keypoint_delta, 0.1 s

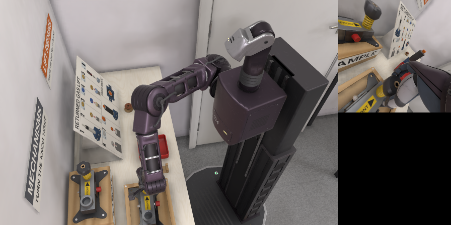R -98 1058 504, 1 100 0, -39 0 92, 52, tips 12 5 105, 20 69 105, 5 71 106, -8 34 48, -18 34 43. Base. Camera 1190, 0 78 62, 100 1 0

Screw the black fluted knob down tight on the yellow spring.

R499499500520501499481501500t500497500i499508499m500506499r500500505l500499503
